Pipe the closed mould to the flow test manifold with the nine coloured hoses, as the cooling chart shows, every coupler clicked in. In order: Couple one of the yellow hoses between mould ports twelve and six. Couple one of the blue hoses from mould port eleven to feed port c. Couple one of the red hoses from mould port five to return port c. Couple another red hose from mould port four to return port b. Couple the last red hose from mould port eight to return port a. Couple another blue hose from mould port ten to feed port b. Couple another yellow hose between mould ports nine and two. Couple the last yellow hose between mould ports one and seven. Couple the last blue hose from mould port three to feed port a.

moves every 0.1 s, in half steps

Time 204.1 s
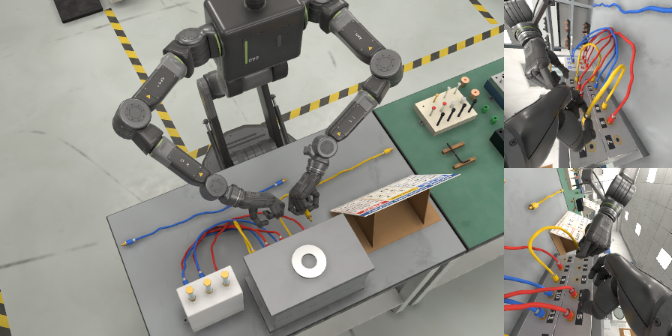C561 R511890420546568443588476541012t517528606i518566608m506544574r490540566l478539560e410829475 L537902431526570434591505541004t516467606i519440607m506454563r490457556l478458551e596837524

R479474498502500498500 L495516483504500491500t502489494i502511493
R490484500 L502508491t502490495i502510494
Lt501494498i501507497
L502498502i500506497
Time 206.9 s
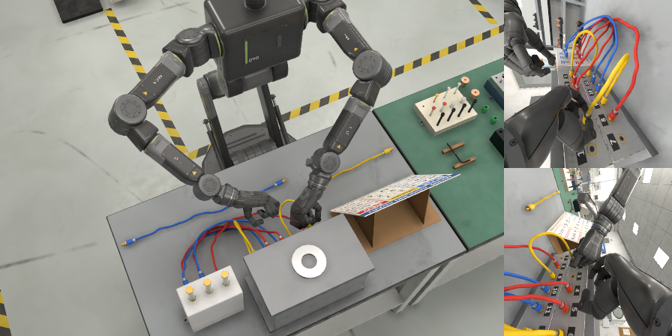C561 R508887420546568443588474541012t517528606i518566608m506544574r490540566l478539560e407827476 L539905422528573437591500541004t518467606i521441607m506454563r490457556l478458551e585830518

L505498495t501485493i500513492e495506497
L502498491t502483492i496513492
L506498487t503481490i499516490
Lt503479488i501518487
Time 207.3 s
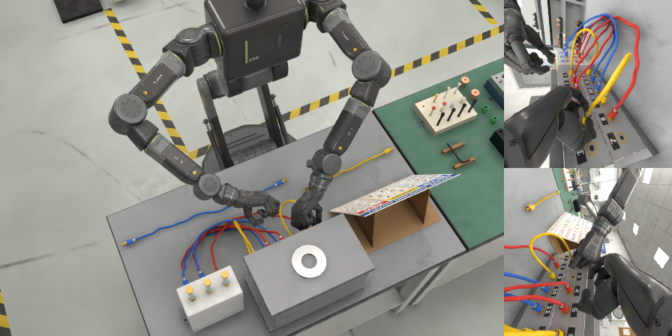C561 R508887420547568443588474541012t517528606i518566608m506544574r490540566l478539560e407827476 L540905421528573438591500540004t518467606i521441607m506454563r490457556l478458551e584831518

hold
hold
hold
hold
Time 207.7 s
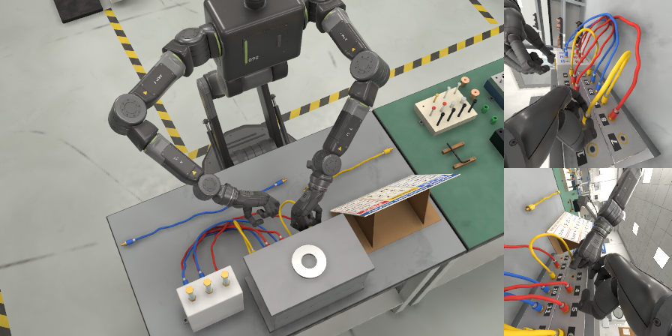C561 R507887420546568443588474541012t517528606i518566608m506544574r490540566l478539560e408827476 L539905420528573438592500540004t518467606i519441607m506454563r490457556l478458551e583830517

L504498501t501488494i501511494
L503496506t500499500i500501500e513512506
Lt500501500i500499500e513516504
L503496506t500502500
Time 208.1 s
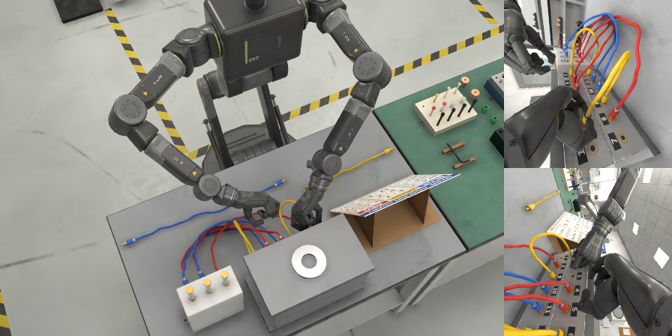C561 R508887419547568443588474541012t517528606i518566608m506544574r490540566l478539560e408827476 L540905420528573437591500541005t519468607i519440607m506454563r490457556l478458551e586832518

Lt500503500i500498500
L498500509
L491504518498498498500
L490504524493498497500
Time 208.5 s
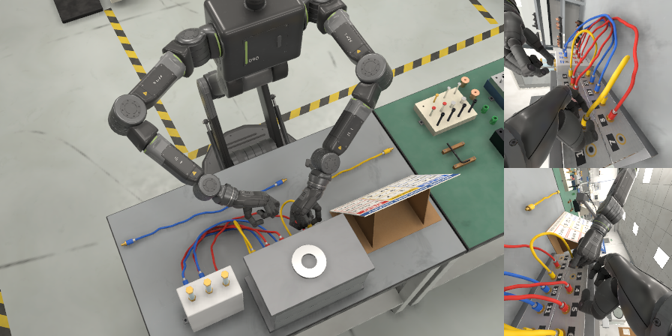C561 R508887419547568443588474541012t517528606i518566608m506544574r490540566l478539560e407827476 L539905422528573437591499541009t518470607i519438608m506454563r490457556l478458551e587835519

L495498517i500499500m500500501
L501496508496498499500t500499500m500501505r500500503l500501504
Lt499499500i499499500m500502507r500501504l500501503
Lm500502507r500502507l501502506
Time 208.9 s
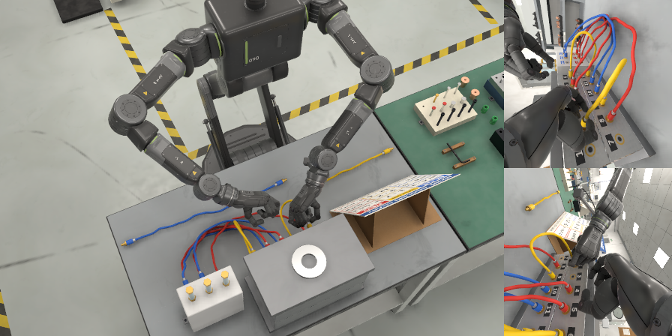C561 R508887420547568443588474541012t517528606i518566608m506544574r490540566l478539560e407827476 L538905424530570436591500542008t518470607i518437608m506456568r490458559l478459554e591839521

Lm500501506l501501504
Lm500500505r500500503l500500503
Lt500497499i500503500r500501503l500500503
L501496504t500495499i501505500r500501503
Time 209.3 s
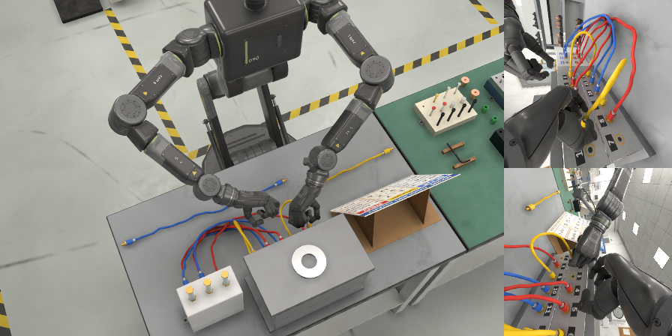C561 R508887420546568443588474541012t517528606i518566608m506544574r490540566l478539560e407827476 L538905424530570436591500542006t518468606i518438608m506457574r490459565l478460559e591839521

L499496504500502502500t500495500
L500496502i501505500
Li500505500
L502496498t500499500i500505500
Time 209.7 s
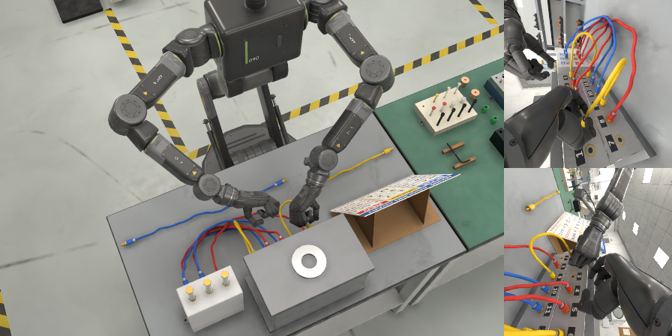C561 R508887420546568443588474541012t517528606i518566608m506544574r490540566l478539560e407827476 L538905424529571436591500541000t518464607i519444608m506457574r490460566l478461560e591839521

L503496495t500498500i500505500
L508494488t500497500i501505500
L511494482t499501500i500501500
L514494477t500497498i501504498m500500499r500500499l501500499
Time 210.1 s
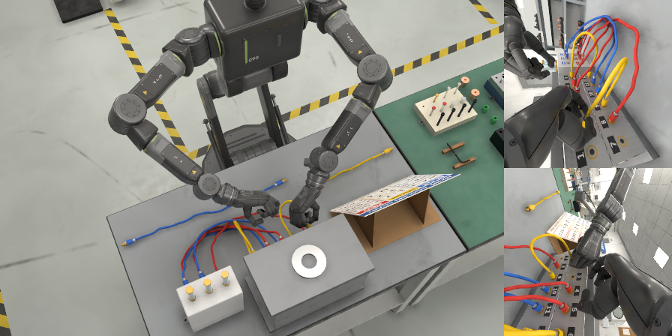C561 R507887420547568443588474541012t517528606i518566608m506544574r490540566l478539560e407827476 L538905422528571436591501541000t519465606i519446608m507457574r490460566l478461560e589837520

L520494476500498498500t500492496i501507496m500500497r500500497l501500497
L522498478t499489496i502510495
L524500477m500500497r500500497
L522498478t499490497i502509496m500500497r500500497l501500498
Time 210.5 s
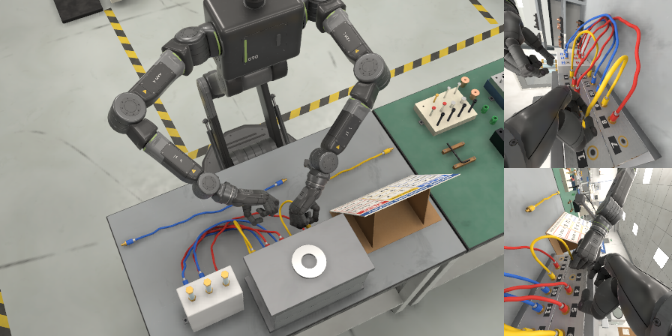C561 R507887421547568443587474541012t517528606i518566608m506544574r490540566l478539560e408827476 L538905421528571436591500541000t520464604i519447606m507456571r490460563l479461557e587836519

Lm500500497l501500498
L516498487m500500497r500500497l500500498
L512498498m500500497r500500497l500500498
L509498504m500500497l500500498
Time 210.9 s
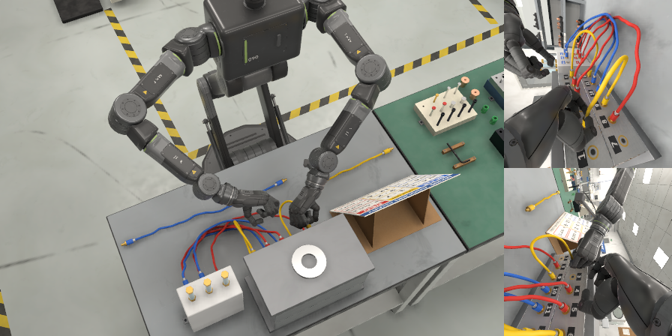C561 R507887420547568443587474541012t517528606i518566608m506544574r490540566l478539560e408828476 L538905422529571436591500541000t520464604i519447606m507456567r490460560l479460554e588837519

L506498509m500500497r500499497l500499498
L503498507m500500497l500499498
L503498506m500499498l500499498
Lm500499498r500499499
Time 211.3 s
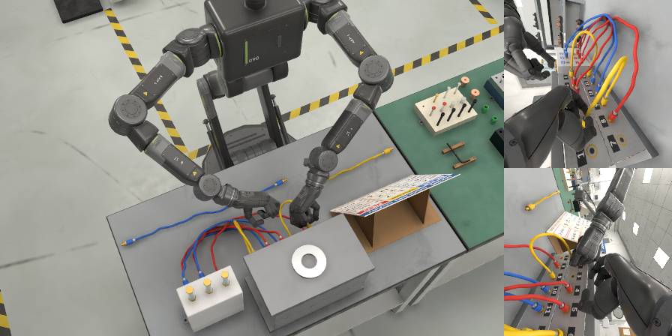C561 R508887419547568443588474541012t517528606i518566608m506544574r490540566l478539560e408827476 L538905423529571436591500541000t519464605i519446607m507456563r490459557l478459552e590838520

Ll500499499
Lr500499499
L504498499t499495498i501505497r499499499l500499499
L507496495t499494498i501506497
L510496490t499493497i501507496r500498499
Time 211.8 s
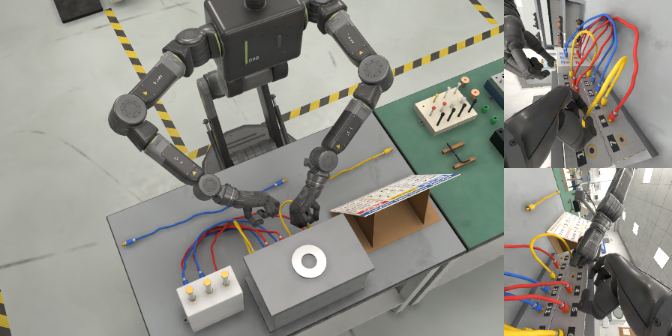C561 R508887420546568443588474541012t517528606i518566608m506544574r490540566l478539560e407827476 L538905422529571436591500541000t519464605i519446607m507455563r490458556l478458551e589838520

L514494485t499492497i501508496
L517496483t500491496i502509495r500499500
L519498482
L517500481t499490497
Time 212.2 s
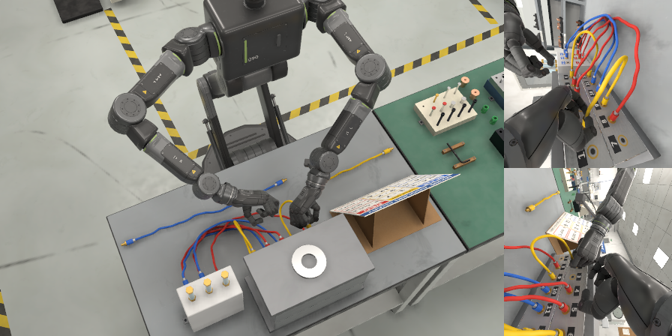C561 R507887420547568443588474541012t517528606i518566608m506544574r490540566l478539560e408827476 L538904422529571436591500541000t520464604i519447606m507455563r490457556l478458550e587836519

L517498481
L517496481
hold
L519498482
hold
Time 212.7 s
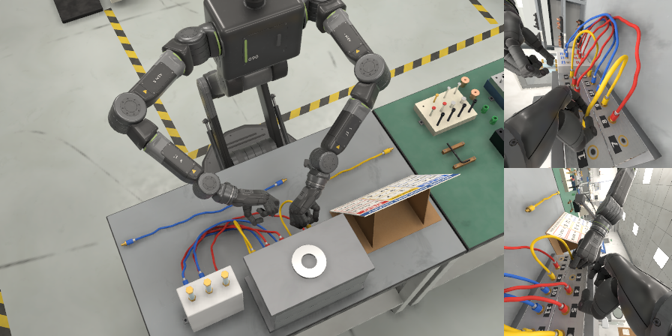C561 R507887420547568443587474541012t517528606i518566608m506544574r490540566l478539560e408828476 L538904421529571436591500541000t520464604i519447606m507455563r490457556l478458550e587837519

hold
hold
L513498495
L507498507
L502500512
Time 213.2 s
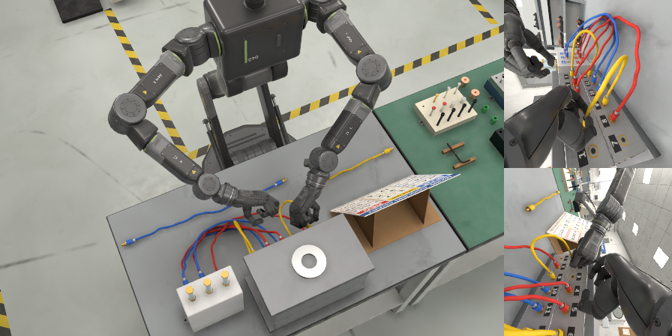C561 R507887420547568443588474541012t517528606i518566608m506544574r490540566l478539560e408828476 L538904422529570435591500541000t519464605i519446607m507455563r490457556l478458550e589838519

L499500514
L496498513i502510495
hold
Lt499493497i501507496
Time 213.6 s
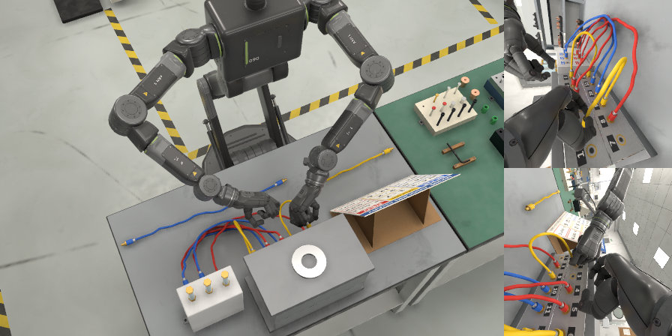C561 R508887419546568443588474541012t517528606i518566608m506544574r490540566l478539560e407827476 L538905423530571436591500542000t519464606i519446608m507455563r490457556l478458550e590839520

Lt499496498i501505498
hold
L503498504t499495497i501506497
L509500496t499495498
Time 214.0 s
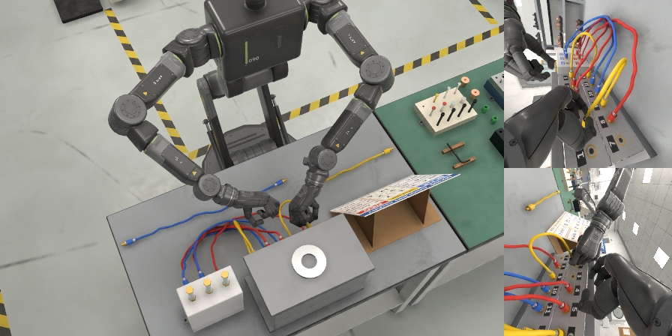C561 R508887419546568443588474541012t517528606i518566608m506544574r490540566l478539560e407827476 L538905423529571436591500542000t519464607i519446608m507455563r490457556l478458550e590839520

L514500489
L515496485
L517494483t499494497i501507497
L519498482t499493497i501508497
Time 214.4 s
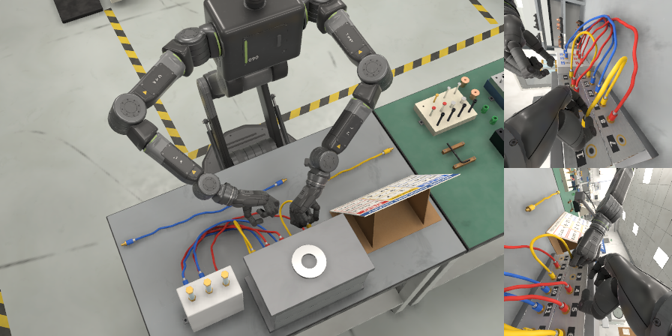C561 R507887420547568443588474541012t517528606i518566608m506544574r490540566l478539560e407827476 L538905422529571436591500541000t519464606i519446607m507455563r490457556l478458550e589837520

L519500484t499492497i501508496
L517498485t500491497i502509496
L517496485t499490496i502510495
L517498485
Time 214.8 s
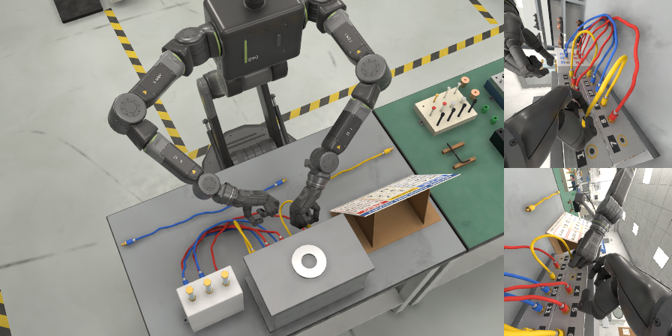C561 R507887420547568443588474541012t517528606i518566608m506544574r490540566l478539560e408827476 L538905422529571436591500541000t520464604i521446607m507455563r490457556l478458550e588837519

L518500486
hold
hold
hold
